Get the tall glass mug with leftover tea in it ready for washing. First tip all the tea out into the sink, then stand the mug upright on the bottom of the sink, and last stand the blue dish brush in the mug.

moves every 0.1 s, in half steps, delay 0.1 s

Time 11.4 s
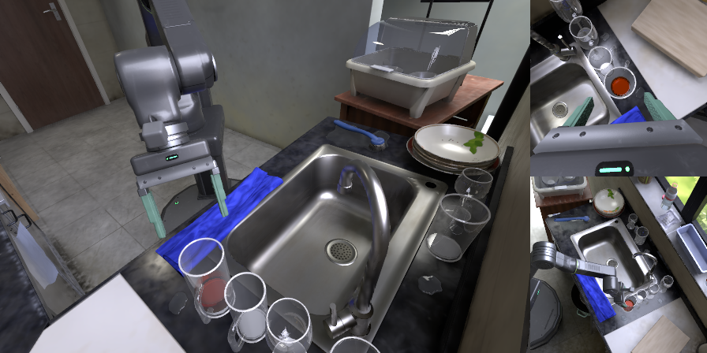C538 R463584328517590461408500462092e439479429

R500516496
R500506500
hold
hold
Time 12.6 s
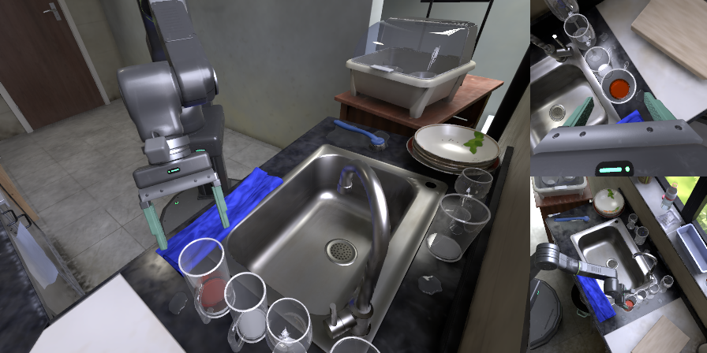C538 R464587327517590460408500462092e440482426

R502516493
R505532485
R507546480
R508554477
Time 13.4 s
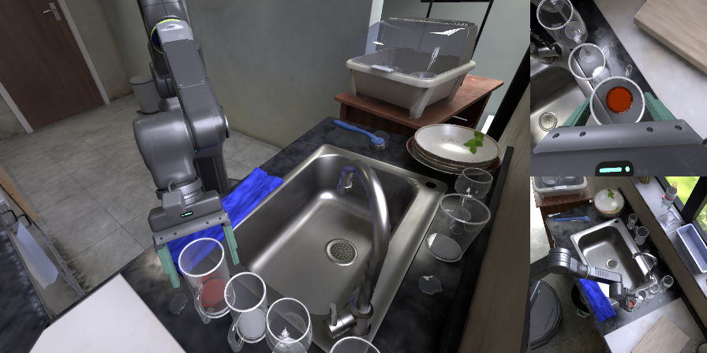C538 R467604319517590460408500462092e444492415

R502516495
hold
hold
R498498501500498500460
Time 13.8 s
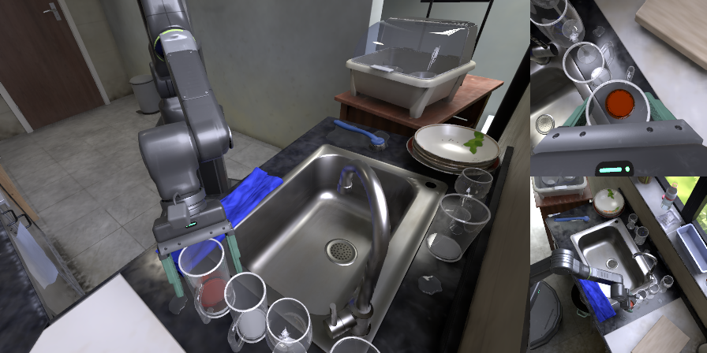C538 R467607318517590460408500462092e445495412

R498498501500498500460
R498498501500500500460
hold
hold
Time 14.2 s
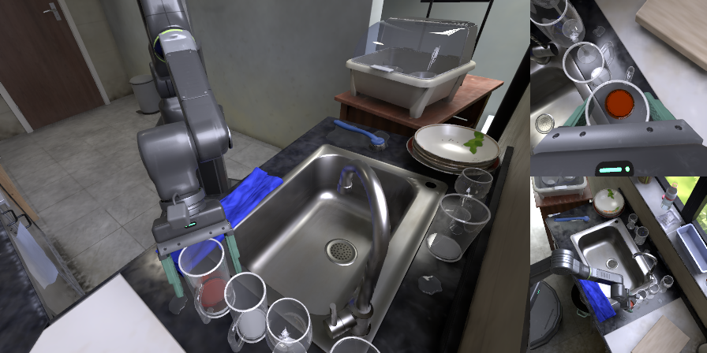C538 R467607318517590460408500461080e445495412

R498498501500500500460
R498498501500500500490
R497488503500500500490
R495476504500500500490
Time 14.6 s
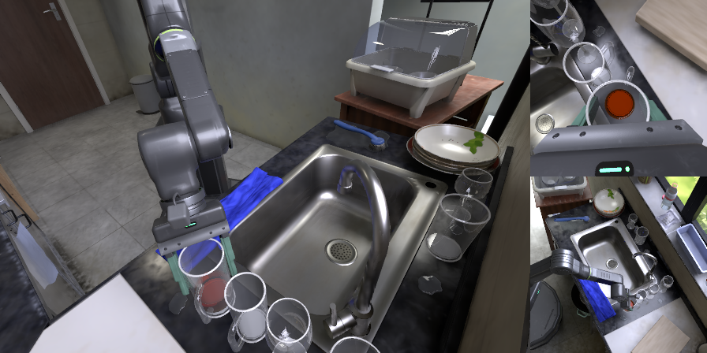C538 R467607318517590460408500461073e445495412

R493452505
R491436506
R491436506
R495452504
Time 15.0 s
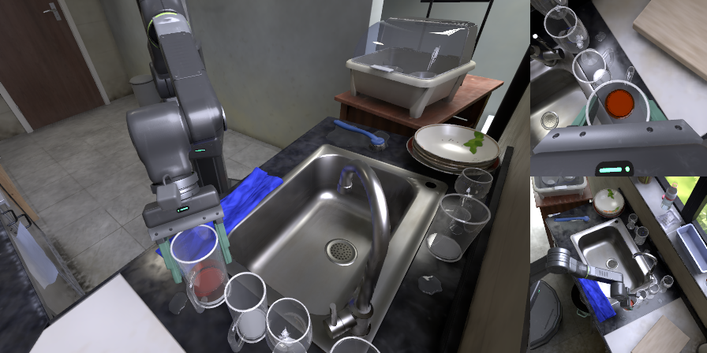C538 R466597319517590460408500461073e443491416

R497474503
hold
hold
hold
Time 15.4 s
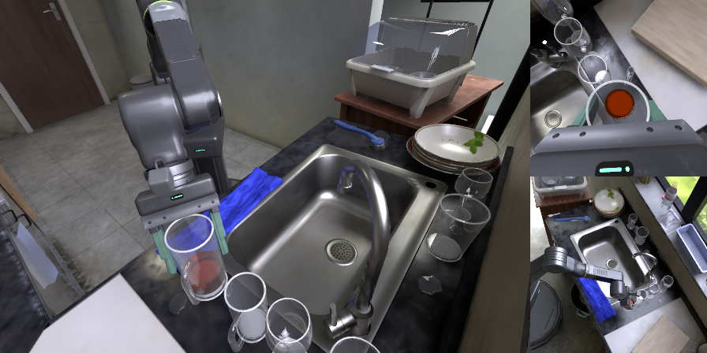C538 R465593319517590460408500461073e442488418

R503492514
R510490530498500501500
R521486552497498503500
R531488567498494505500
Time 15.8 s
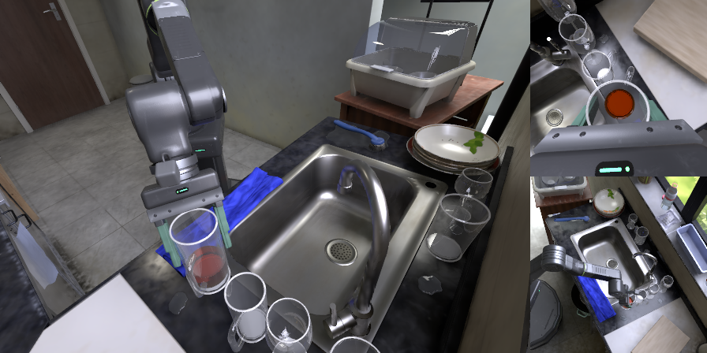C538 R467593323516590459408499461073e442486420

R542498569496490512500
R550508562493486520500
R559518552491480525500
R565522545490476530500
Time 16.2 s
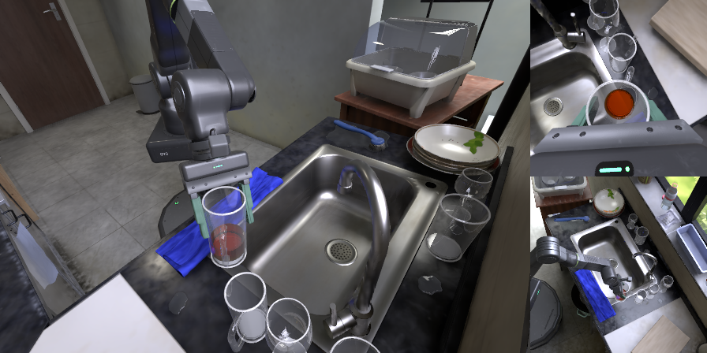C538 R477593337509590457412487454073e447482429

R568524542489474532500
R568524542489474532500
R570524541488474530500
R570522541488474530500
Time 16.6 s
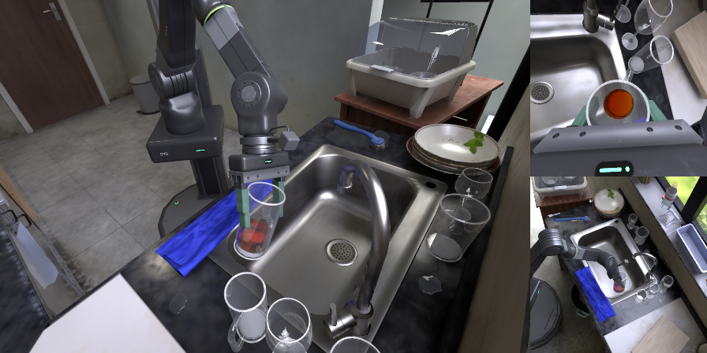C538 R492599345497587451429463440073e459486432

R569522539489476532500
R566520536487478533500
R557518531487480531500
R545518527487484531500
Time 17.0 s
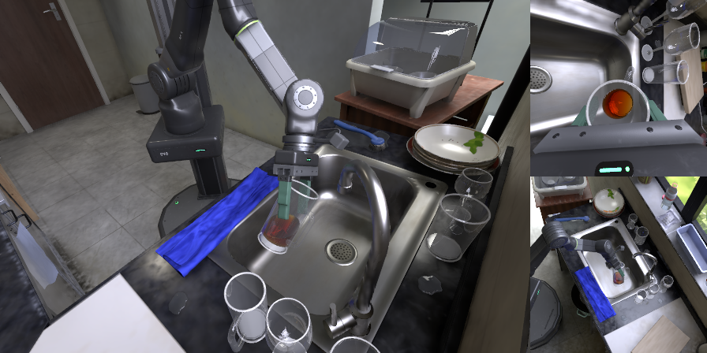C538 R507605353485580442451443434073e472492434

R531518520485488532500
R522516513482492531500
R509514507479496530500
R501514502479498530500
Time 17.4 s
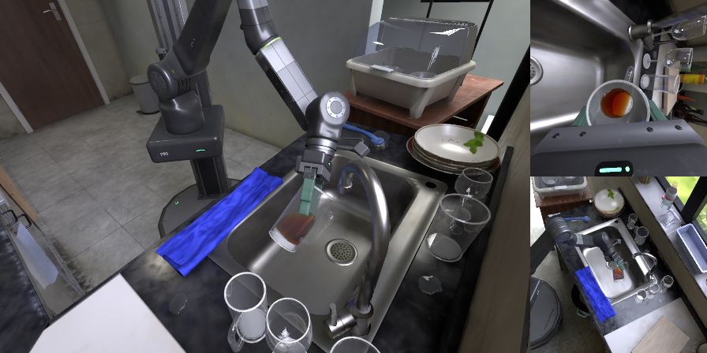C538 R514609356473568432472427438073e483500436

R498514501479498530500
R499512503478500530500
R500510504478500530500
R501508504478500530500
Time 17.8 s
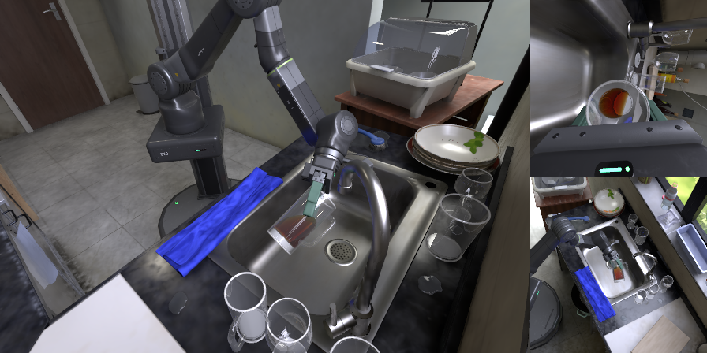C538 R514613356460549422490413451073e492511435

R501502504478500530500
R502498506478500530500
R502492506479500530500
R505488507479500530500
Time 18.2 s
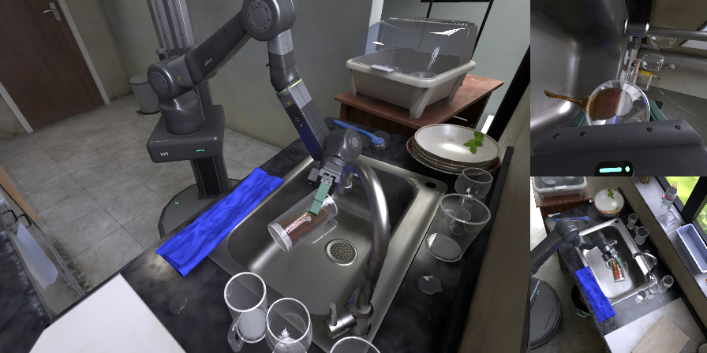C538 R515614357452526417511407465073e499523434

R507482506478500530500
R507480508478500530500
R507480508479500528500
R507482508481500527500
